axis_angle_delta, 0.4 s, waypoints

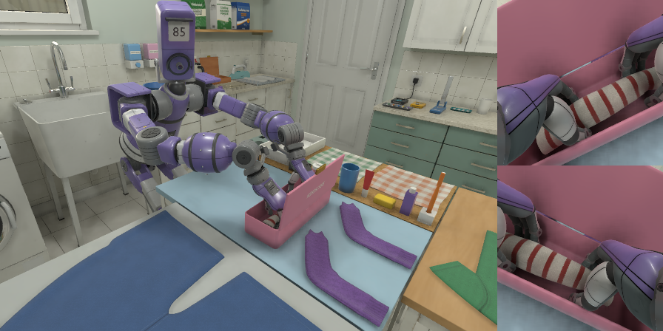R 735 -136 24, -11 21 -97, 99 -3 -12, 30, tips 15 25 124, 21 70 126, 4 70 125, -12 71 121. L 739 -21 25, -12 -19 -97, -99 4 12, 31, tips 15 -24 125, 21 -70 125, 4 -69 125, -13 -70 122. Base. Camera 1097 -742 542, -55 70 -45, 78 63 3

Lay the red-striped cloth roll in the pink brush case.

right position: 0.3 0.0 0.0; rotation: 0.96 -0.26 0.13 0.1; gripper: 3.4; thumb: 0.0 -0.3 0.1; index: 0.0 -0.1 0.0; middle: 0.0 0.2 0.1; ring: 0.0 0.1 0.1
left position: 0.3 -0.1 0.0; rotation: -0.08 -0.09 0.99 0.5; gripper: 3.1; thumb: 0.0 0.0 -0.1; index: 0.0 0.0 0.0; middle: 0.0 0.0 0.0; ring: 0.0 0.0 0.0
base: -0.1 0.0 0.0
